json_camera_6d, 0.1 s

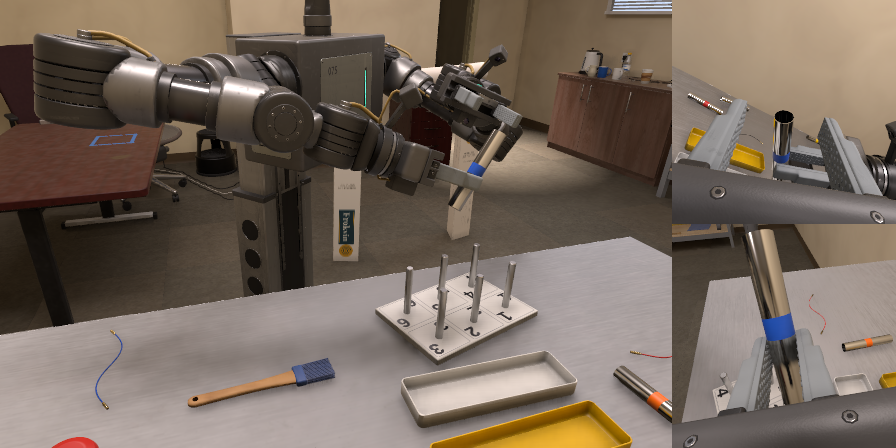R 192 -63 672, 93 26 26, 20 24 -95, 21. L 245 -174 710, 8 44 -90, -92 -32 -24, 60. Base. Camera 492, 0 -91 -42
{"right": {"position": [0.192, -0.063, 0.672], "rotation": [0.313, -0.934, -0.171, 0.197, 0.240, -0.951], "gripper": 0.021}, "left": {"position": [0.245, -0.174, 0.710], "rotation": [0.390, -0.840, -0.376, -0.917, -0.319, -0.238], "gripper": 0.060}, "base": [0.000, 0.000, 0.000]}

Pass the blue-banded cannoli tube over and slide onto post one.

{"right": {"position": [0.214, -0.090, 0.667], "rotation": [0.172, -0.969, -0.179, 0.183, 0.210, -0.961], "gripper": 0.000}, "left": {"position": [0.243, -0.178, 0.707], "rotation": [0.392, -0.840, -0.375, -0.917, -0.321, -0.238], "gripper": 0.060}, "base": [0.000, 0.000, 0.000]}
